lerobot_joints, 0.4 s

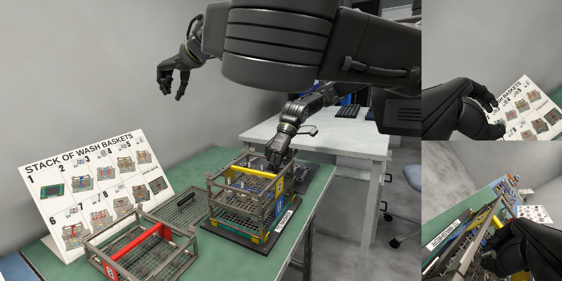R joints 58 36 -88 121 51 -46 -5, 375 33 151, 20 8 -98, 1 100 9, 5, tips 13 30 104, 20 49 105, 5 47 105, -9 35 48, -18 35 43. L joints 111 71 -99 120 54 -60 60, 560 279 431, 37 0 -93, -93 0 -37, 26, tips 12 -20 105, 20 -59 105, 5 -58 105, -9 -34 56, -18 -33 50. Torso joints 858. Base. Camera 97 729 502, 58 -75 -31, -80 -59 -8
{"right_j1.pos": 58.4, "right_j2.pos": 35.9, "right_j3.pos": -88.1, "right_j4.pos": 120.6, "right_j5.pos": 51.3, "right_j6.pos": -46.0, "right_j7.pos": -5.1, "right_grip.pos": 7, "right_thumb_x.pos": 12.8, "right_thumb_y.pos": 29.9, "right_thumb_z.pos": 104.3, "right_index_x.pos": 20.0, "right_index_y.pos": 49.0, "right_index_z.pos": 105.4, "right_middle_x.pos": 5.0, "right_middle_y.pos": 46.5, "right_middle_z.pos": 105.1, "right_ring_x.pos": -8.9, "right_ring_y.pos": 35.4, "right_ring_z.pos": 47.5, "right_little_x.pos": -18.5, "right_little_y.pos": 35.4, "right_little_z.pos": 43.0, "left_j1.pos": 111.4, "left_j2.pos": 70.9, "left_j3.pos": -98.6, "left_j4.pos": 119.7, "left_j5.pos": 53.6, "left_j6.pos": -60.1, "left_j7.pos": 59.6, "left_grip.pos": 32, "left_thumb_x.pos": 12.4, "left_thumb_y.pos": -20.1, "left_thumb_z.pos": 104.5, "left_index_x.pos": 19.9, "left_index_y.pos": -59.0, "left_index_z.pos": 105.3, "left_middle_x.pos": 5.4, "left_middle_y.pos": -58.2, "left_middle_z.pos": 105.2, "left_ring_x.pos": -8.6, "left_ring_y.pos": -34.0, "left_ring_z.pos": 56.2, "left_little_x.pos": -17.7, "left_little_y.pos": -32.6, "left_little_z.pos": 50.1, "t1.pos": 858.5, "forward.pos": 0.0, "left.pos": 0.0, "turn_left.pos": 0.0}

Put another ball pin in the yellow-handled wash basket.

{"right_j1.pos": 58.1, "right_j2.pos": 35.8, "right_j3.pos": -88.2, "right_j4.pos": 120.5, "right_j5.pos": 50.8, "right_j6.pos": -45.8, "right_j7.pos": -5.1, "right_grip.pos": 0, "right_thumb_x.pos": 13.3, "right_thumb_y.pos": 31.9, "right_thumb_z.pos": 103.8, "right_index_x.pos": 19.5, "right_index_y.pos": 46.5, "right_index_z.pos": 104.9, "right_middle_x.pos": 5.0, "right_middle_y.pos": 45.5, "right_middle_z.pos": 105.1, "right_ring_x.pos": -8.5, "right_ring_y.pos": 35.1, "right_ring_z.pos": 47.9, "right_little_x.pos": -18.2, "right_little_y.pos": 35.5, "right_little_z.pos": 42.8, "left_j1.pos": 111.4, "left_j2.pos": 70.9, "left_j3.pos": -98.6, "left_j4.pos": 119.8, "left_j5.pos": 53.6, "left_j6.pos": -60.1, "left_j7.pos": 59.6, "left_grip.pos": 32, "left_thumb_x.pos": 12.6, "left_thumb_y.pos": -20.3, "left_thumb_z.pos": 104.9, "left_index_x.pos": 20.2, "left_index_y.pos": -59.6, "left_index_z.pos": 105.4, "left_middle_x.pos": 5.4, "left_middle_y.pos": -58.4, "left_middle_z.pos": 105.2, "left_ring_x.pos": -8.6, "left_ring_y.pos": -34.0, "left_ring_z.pos": 55.9, "left_little_x.pos": -17.5, "left_little_y.pos": -32.6, "left_little_z.pos": 50.2, "t1.pos": 858.5, "forward.pos": 0.1, "left.pos": -0.1, "turn_left.pos": 0.0}
